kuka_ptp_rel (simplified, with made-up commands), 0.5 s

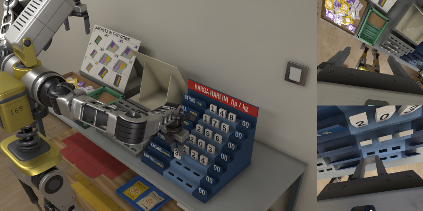R joints 98 84 -117 105 83 -63 22, 390 -437 122, 15 1 -99, 1 -100 0, 29. L joints 134 45 -101 93 -58 108 -112, 403 220 469, 0 0 -100, 30 -95 0, 110. Torso joints 472. Base. Camera -445 -1208 1043, 59 61 -53, 71 -70 -2

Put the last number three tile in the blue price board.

R: PTP_REL {A1 -1.14, A2 -1.28, A3 -1.08, A4 -1.66, A5 -0.09, A6 2.37, A7 -0.11}
R: GRIP(18.9)
L: PTP_REL {A1 -0.21, A2 0.20, A3 -0.11, A4 0.42, A5 -0.16, A6 -0.34, A7 0.09}
SET_torso({t1 2.7})
